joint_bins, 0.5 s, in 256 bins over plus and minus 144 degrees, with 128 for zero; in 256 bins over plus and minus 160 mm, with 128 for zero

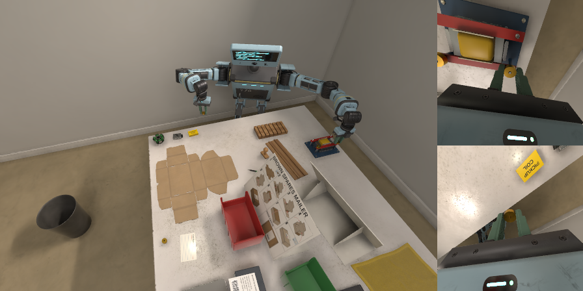R joints 148 58 -93 104 -75 101 -133, 501 -317 157, 1 1 -100, 0 -100 -1, 25. L joints 141 59 -104 52 97 -94 -165, 579 591 79, 0 0 -100, -38 93 0, 24. Torso joints 264. Base. Camera 1603 19 1107, -64 -14 -75, -18 98 -3

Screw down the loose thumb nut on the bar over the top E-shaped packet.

128 128 128 128 128 128 128 0 128 128 128 128 128 128 128 91 128 128 128 128
